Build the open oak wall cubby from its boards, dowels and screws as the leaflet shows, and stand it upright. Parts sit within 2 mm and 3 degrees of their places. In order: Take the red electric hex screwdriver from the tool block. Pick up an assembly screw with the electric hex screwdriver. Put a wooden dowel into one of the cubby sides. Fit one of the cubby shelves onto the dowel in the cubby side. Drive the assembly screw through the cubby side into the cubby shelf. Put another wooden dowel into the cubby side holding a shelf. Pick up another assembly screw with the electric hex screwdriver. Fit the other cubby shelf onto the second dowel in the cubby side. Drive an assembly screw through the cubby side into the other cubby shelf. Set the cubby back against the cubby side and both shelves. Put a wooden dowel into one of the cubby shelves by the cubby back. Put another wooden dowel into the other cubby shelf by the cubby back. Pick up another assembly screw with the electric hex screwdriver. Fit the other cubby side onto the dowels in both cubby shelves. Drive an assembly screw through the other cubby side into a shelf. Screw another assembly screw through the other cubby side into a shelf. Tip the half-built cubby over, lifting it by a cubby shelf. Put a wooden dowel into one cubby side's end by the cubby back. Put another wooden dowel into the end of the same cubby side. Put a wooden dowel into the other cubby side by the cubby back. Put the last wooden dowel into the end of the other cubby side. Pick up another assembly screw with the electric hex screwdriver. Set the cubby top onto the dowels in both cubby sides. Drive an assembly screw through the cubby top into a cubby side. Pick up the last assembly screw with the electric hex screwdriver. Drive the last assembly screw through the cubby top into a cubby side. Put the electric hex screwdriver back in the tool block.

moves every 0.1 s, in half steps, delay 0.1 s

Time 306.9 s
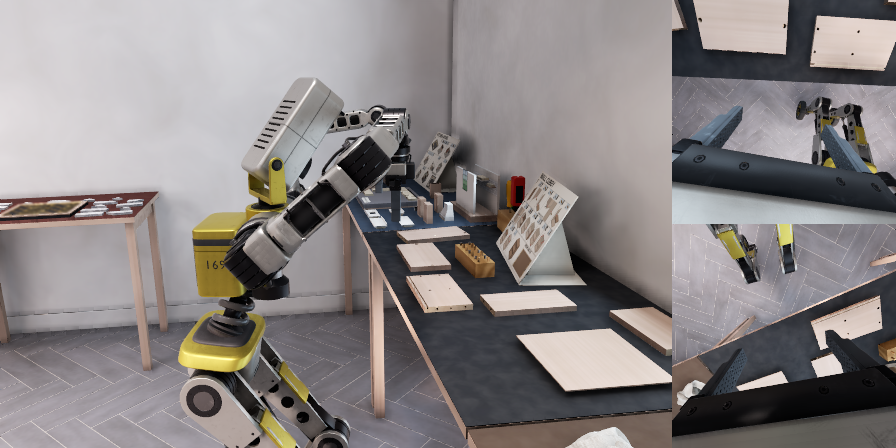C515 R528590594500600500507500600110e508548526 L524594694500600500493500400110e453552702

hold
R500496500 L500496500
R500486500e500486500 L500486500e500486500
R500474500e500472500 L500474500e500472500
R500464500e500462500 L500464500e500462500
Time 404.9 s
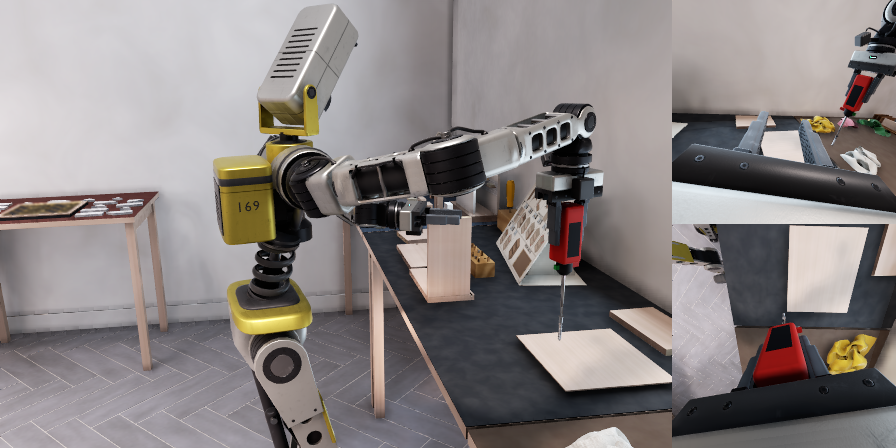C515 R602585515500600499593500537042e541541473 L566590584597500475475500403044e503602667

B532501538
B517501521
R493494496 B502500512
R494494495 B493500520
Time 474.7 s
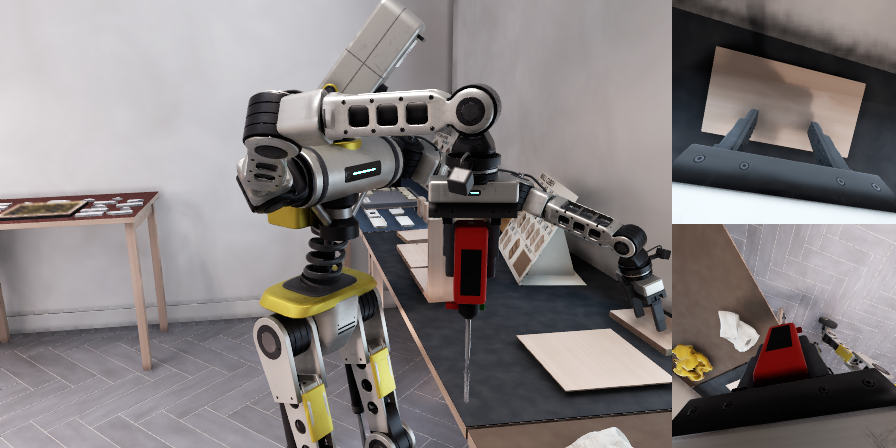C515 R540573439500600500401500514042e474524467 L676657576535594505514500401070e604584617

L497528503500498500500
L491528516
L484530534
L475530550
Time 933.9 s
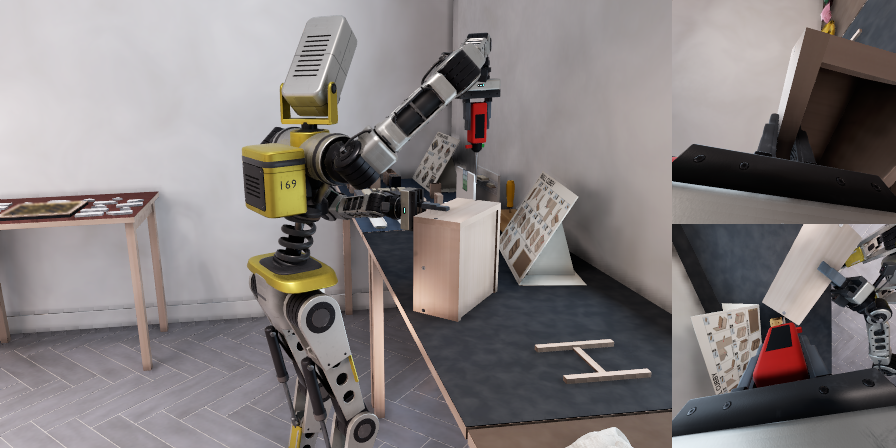C515 R589548658501600500401501484042e563509593 L566599630581500441500600500021e485612723

hold
hold
L500502500
hold
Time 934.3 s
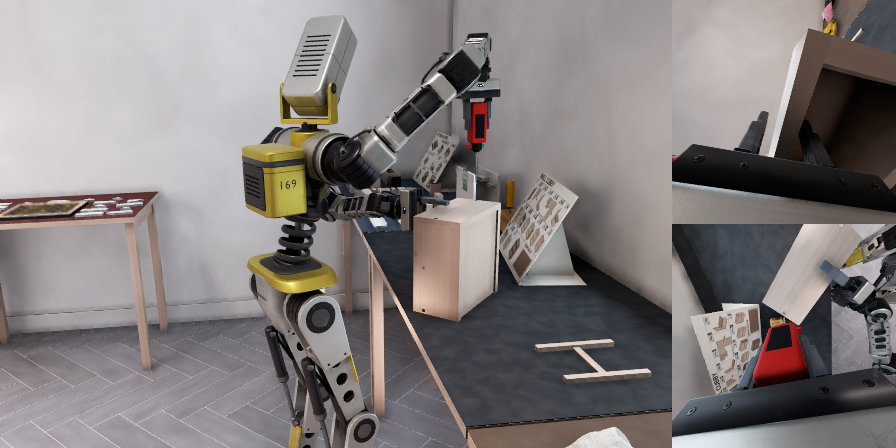C515 R589548658501600500401501484042e563509592 L566599630581499442500600499044e484613723

L497500500
L488500508
L476502519
L458502530
L446500538
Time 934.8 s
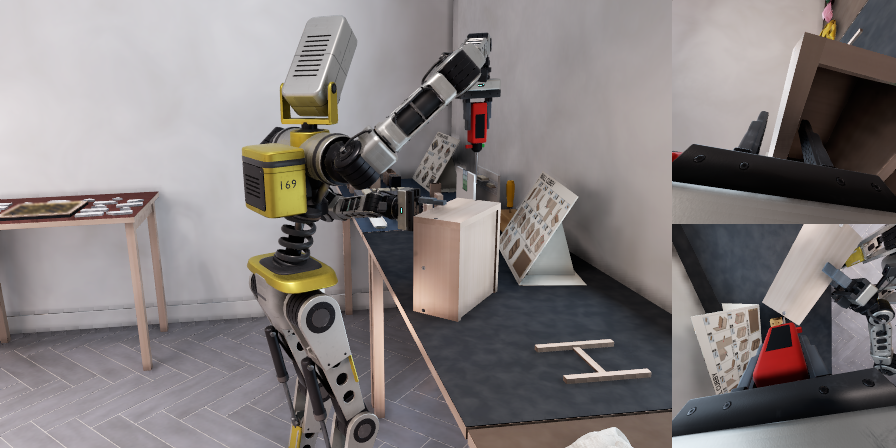C515 R589548658501600501401501484042e563509592 L563599632581499442500600500044e482613724

L441500541
L442500540
L454500532
L470500522
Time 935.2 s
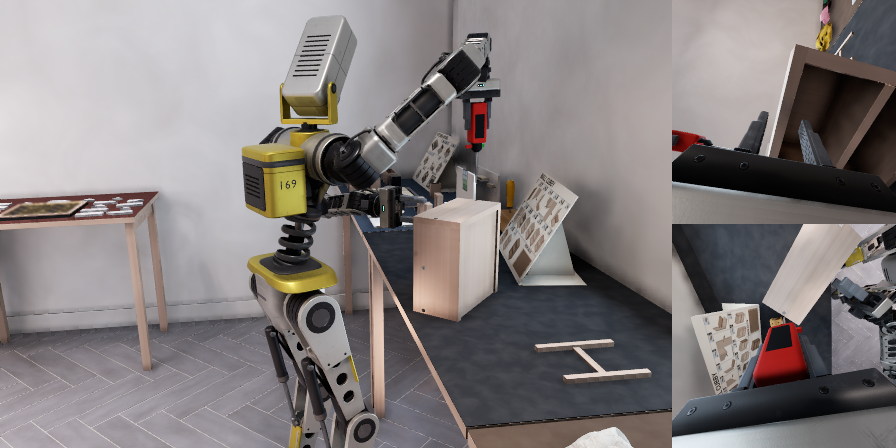C515 R589548658501600501401501484042e563509592 L550599641581499442500600500044e468613733

L485500511
hold
hold
hold
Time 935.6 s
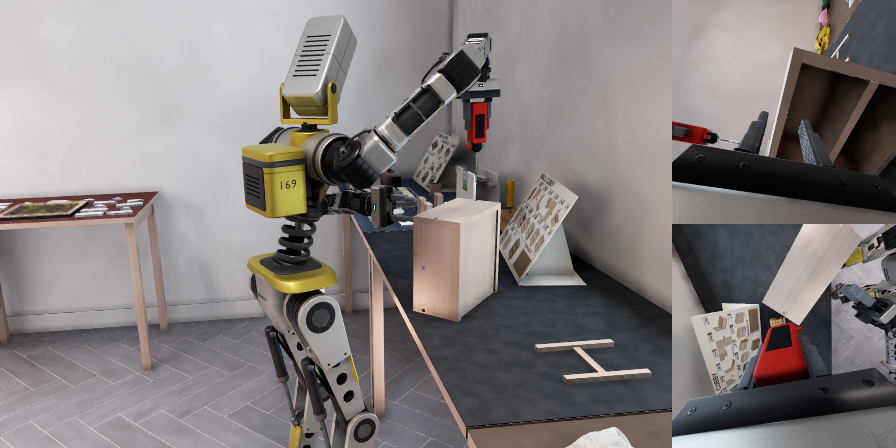C515 R589548658501600500401501484042e563509592 L546599644581499442500600499044e463612735

B496500504
B484500517
B469499535
R492494501 B456498550
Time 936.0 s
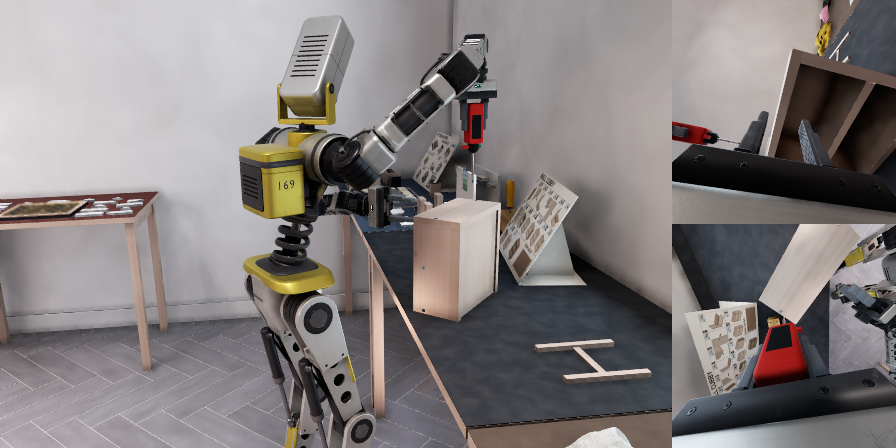C515 R585548660501600500402501480042e561509593 L543600644583500445500600499044e459612734

L494498500 B448497559
B446497561
B450497557
B458498548
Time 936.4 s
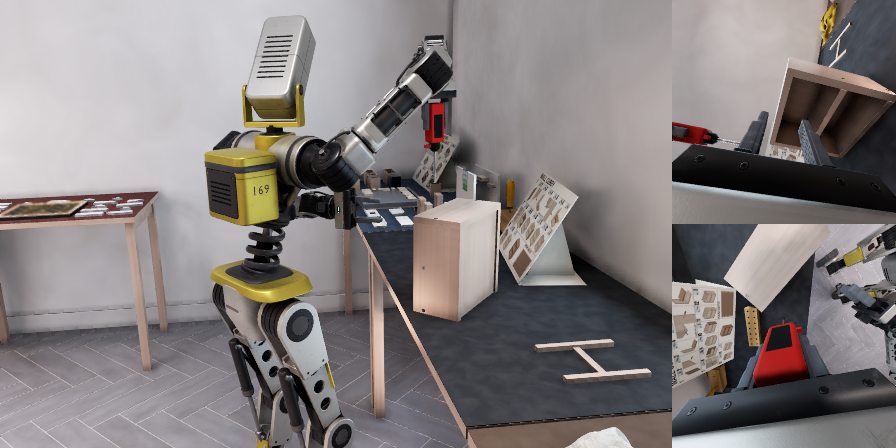C515 R558548668501600501407501463042e548509598 L520599644592499460501600500044e423612719

R503498500 L503500500 B471499534
B487500516
L504502501 B503500507
R507502501 L504502501 B515500512
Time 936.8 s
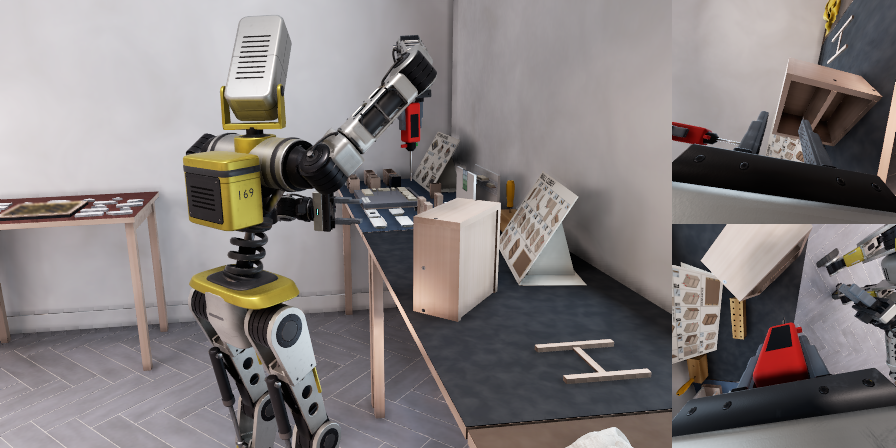C515 R545547669501600501411502455042e540509599 L509599642595499469501600500044e403612706

B524500525
R499500504 B532501538
B541502548
B549503557
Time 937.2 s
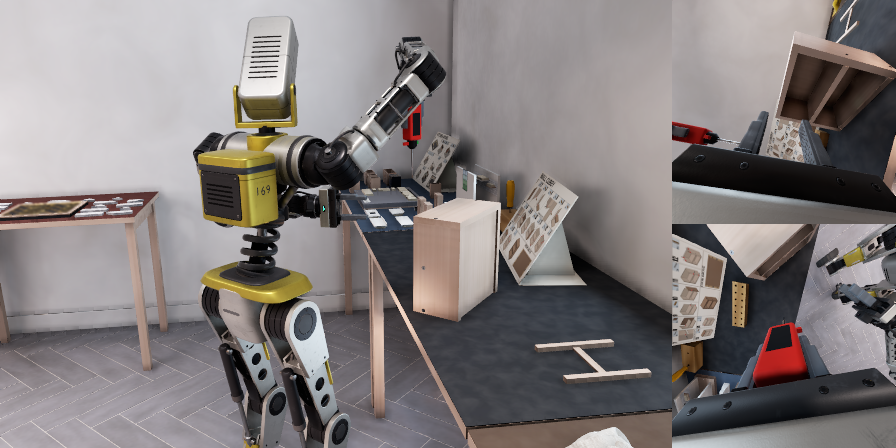C515 R548548688501600501415501447042e547509613 L514599657597499477501600500044e402612710

B555503564
R497498503 L499500504 B559504570
R497496500500498500500 B562504574
B564505575
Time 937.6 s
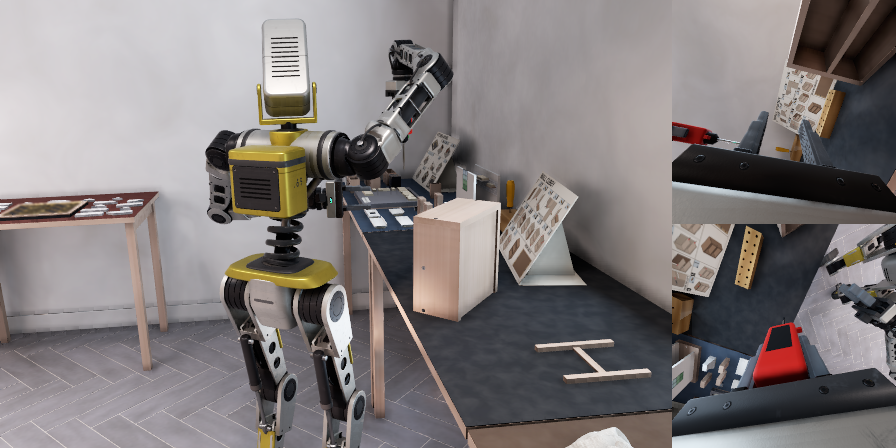C515 R544548728501600501427501431042e558509653 L517599692600500497500600500044e397612720

R499498502 B564505575
B563505573
L498500499 B559504570
B554503564
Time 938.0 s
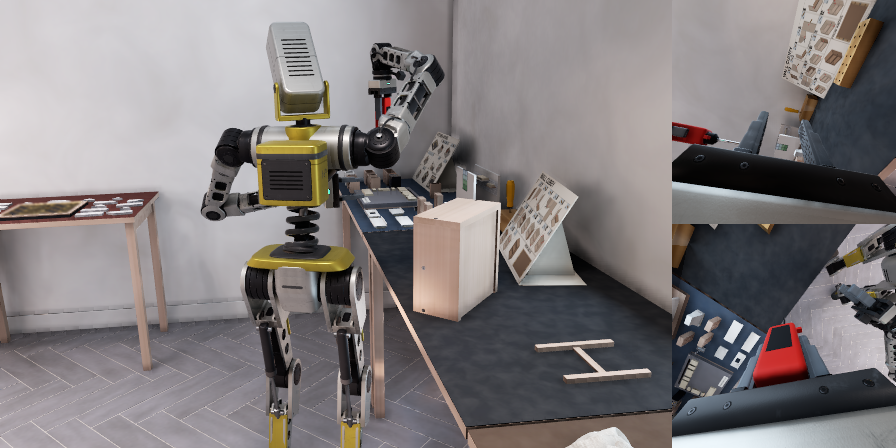C515 R530548773500600501446501416042e561509703 L512599731598499520501600500044e389612731

B548502557
R501496496 B541502548
B533502538
B523501527
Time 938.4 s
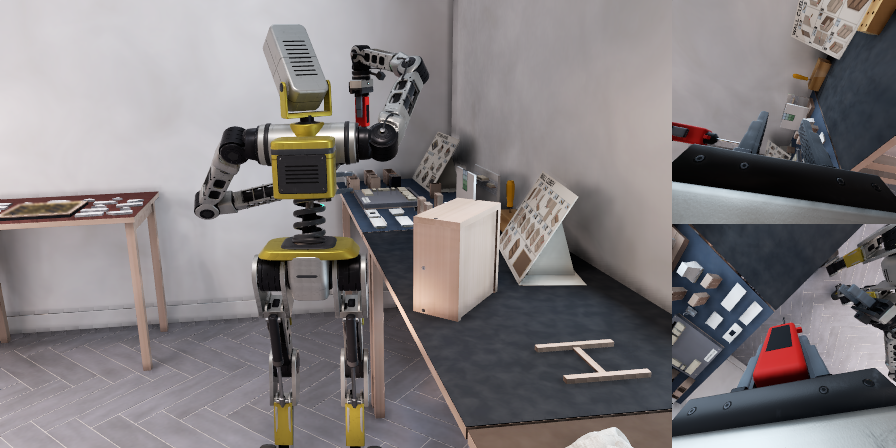C515 R514548802500600501460501408042e555509741 L503599758593499536501600500044e381612738

R501496496 L501498496 B513500515
R504496495 L504498495 B506500504
B513500494
R501498498500502500500 B528499486
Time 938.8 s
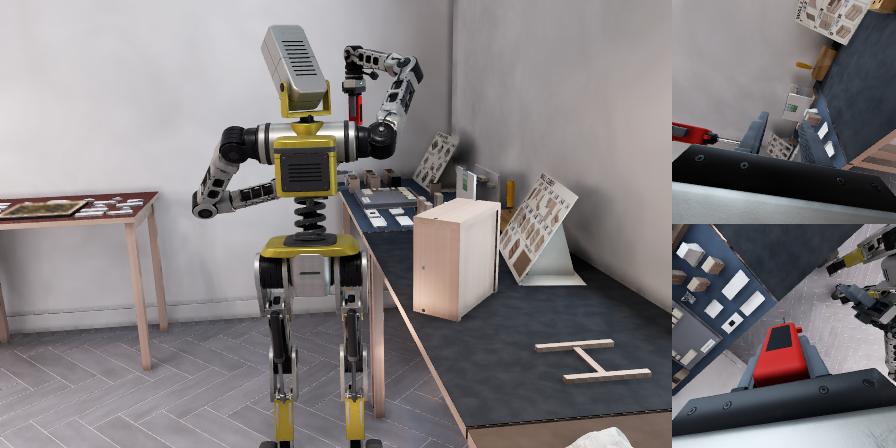C515 R510548809500600501464501407042e552509752 L500599764592499540501600500044e379612740

B543499481
B549499479
B546499480
B535499485
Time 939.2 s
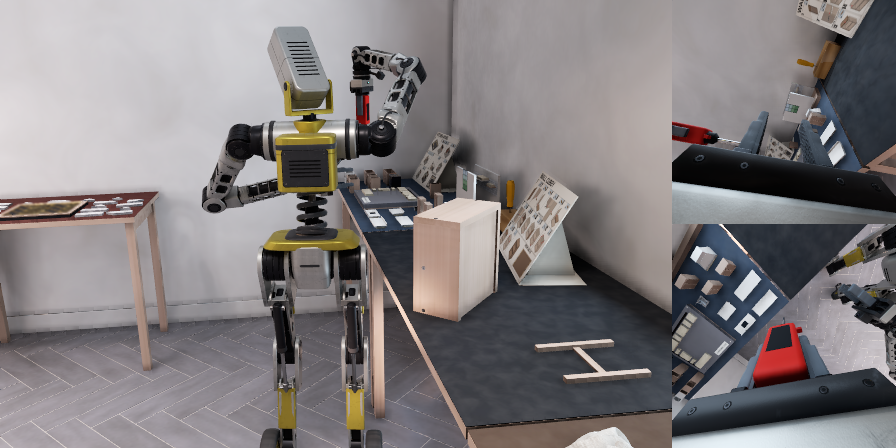C515 R517548825500600501458501409042e556510764 L505599782594499534501600500044e382612761

B518500492
hold
hold
hold
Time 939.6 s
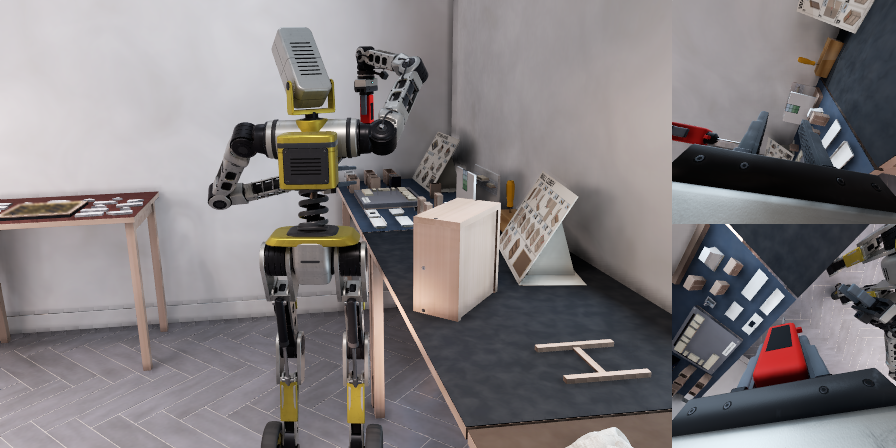C515 R520548831500600501456501410042e558510771 L508599788595499532501600500044e385612774

hold
hold
hold
R501498498
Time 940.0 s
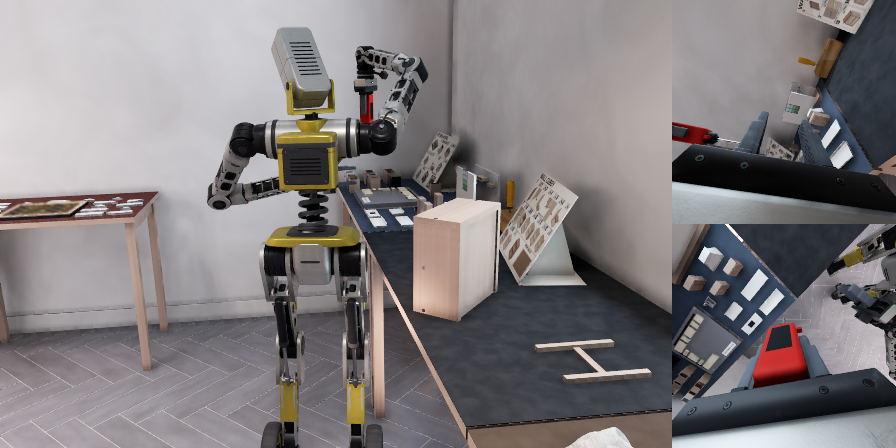C515 R520548831500600501456501410042e558509771 L507599787595499532501600500044e384612773

R514504496500494500500
R532512491500486500500
R554518483500478500500
R569524478500470500500
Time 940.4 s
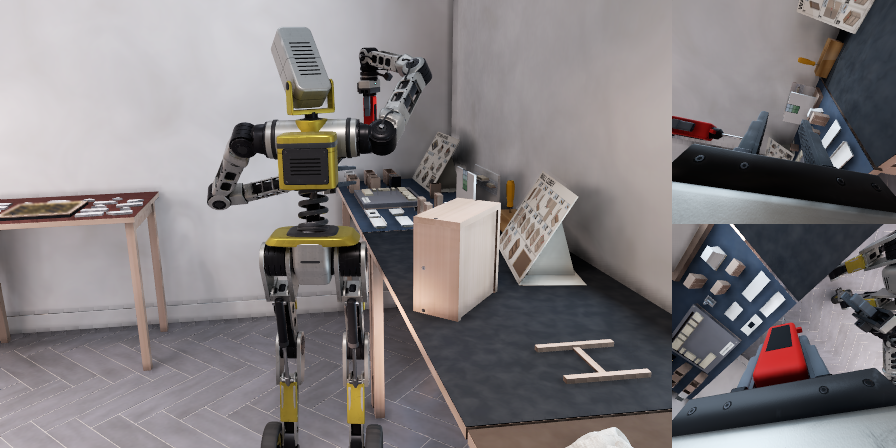C515 R525550829500600501463501407042e562510770 L507599787595499532501600500044e384612773

R578530477500466500500
R582532475498464499500
R583532474498464499500
R583532474500464500500
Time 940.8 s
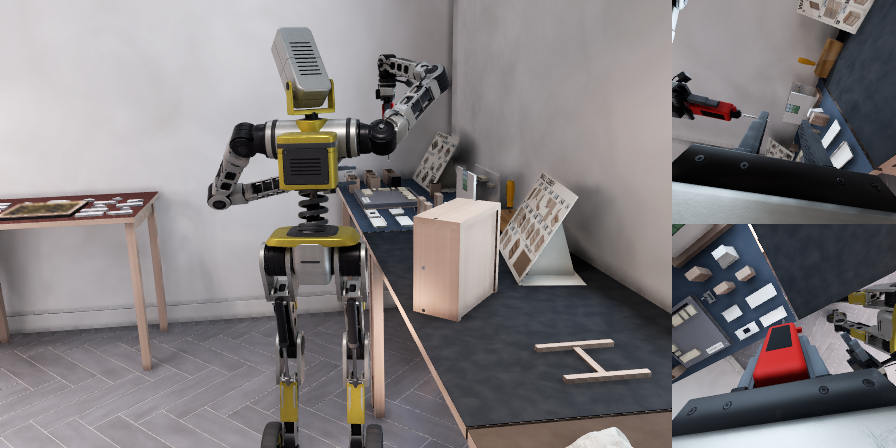C515 R543557824500600501488501401042e576517763 L507599787595499532501600500044e384612773

R583532474500464500500
R583532474498464499500
R583532474498464499500e541534459
R585532475500464500500e537534458
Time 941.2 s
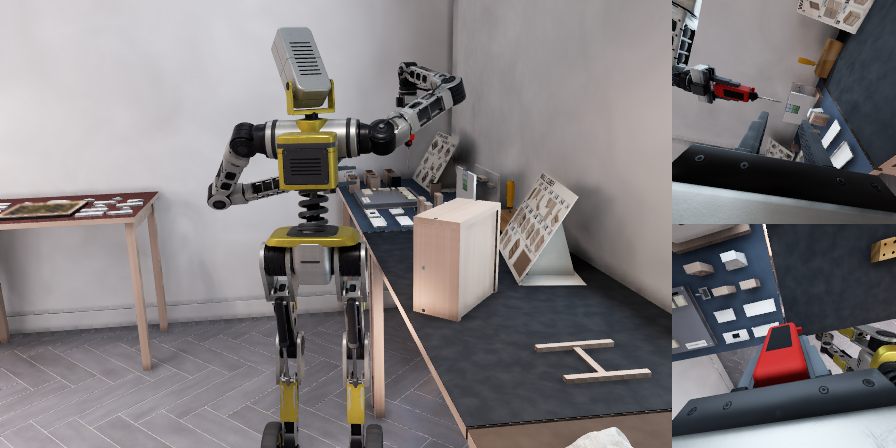C515 R561565818500600501516501401042e588526754 L507599787595499532501600500044e384612773

R585530475500464500500e534538458
R582532475498464499500e529538464
R582532475498464499500e526538464
R583532474500464500500e523536461
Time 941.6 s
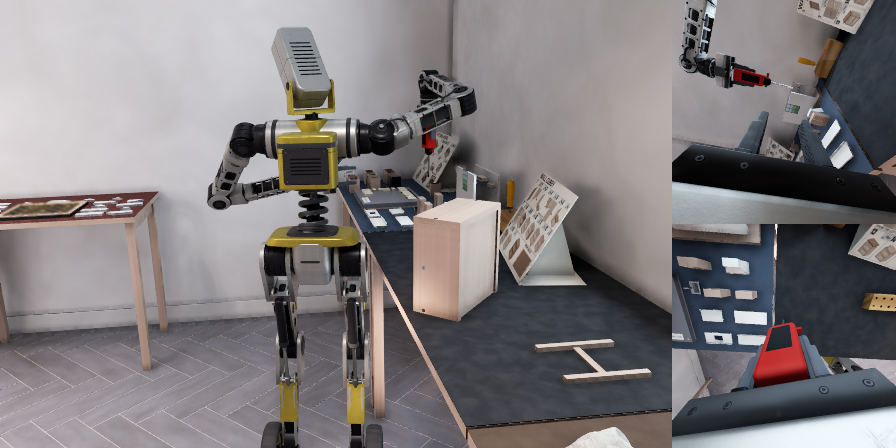C515 R580572813500600500542500409042e595534745 L507599787595499532501600500044e384612773

R583532474500464500500
R582532475501464498500
R582532475501464498500
R585532475500462500500
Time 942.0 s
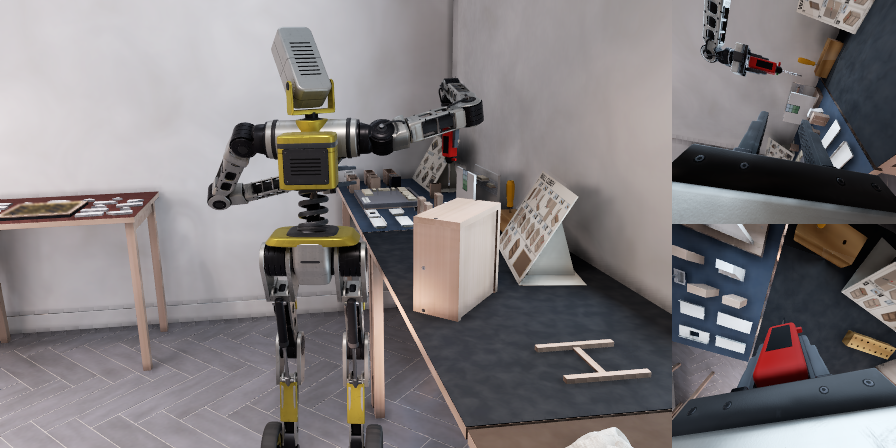C515 R599580807500600500565500424042e600542737 L507599787595499532501600500044e384612773

R585530475498462499500
R582532475498464499500
R582532475500464500500
R583532474500464500500
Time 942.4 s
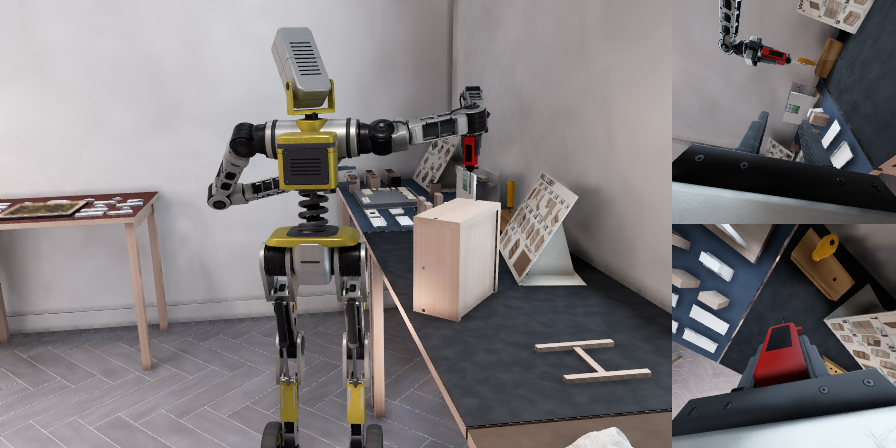C515 R617588801500600500584500445042e602548733 L507599787595499532501600500044e384612773

R582530475501462498500
R582530475501462498500
R585532475500464500500
R583532477500464500500
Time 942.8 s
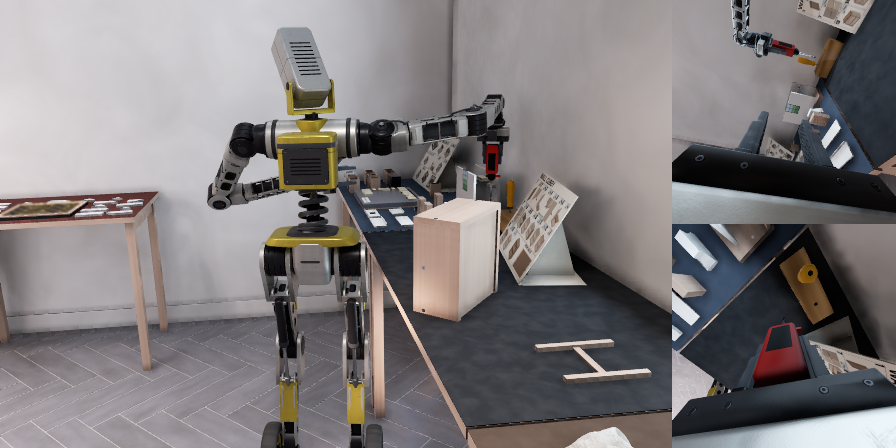C515 R636595795499600500596501471042e602550732 L507599787595499532501600500044e384612773

R579530478498464499500
R574526479500466497500
R556518485501474498500
R536512492501482498500
